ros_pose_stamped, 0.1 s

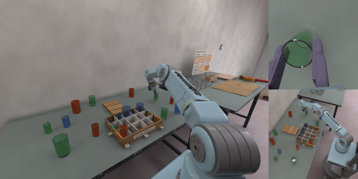R 650 -378 73, -23 -25 -94, -73 69 0, 38. Base. Camera -4 315 476, 76 -54 -35, -58 -82 1
pose: {position: {x: 0.6501, y: -0.3783, z: 0.0726}, orientation: {x: 0.391, y: -0.904, z: 0.068, w: 0.158}}
gripper: {position: 0.0382}
base: {forward: 0.0000, left: 0.0000, turn_left: 0.000}

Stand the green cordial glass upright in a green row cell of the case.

pose: {position: {x: 0.6451, y: -0.3685, z: 0.1126}, orientation: {x: 0.387, y: -0.906, z: 0.067, w: 0.159}}
gripper: {position: 0.0012}
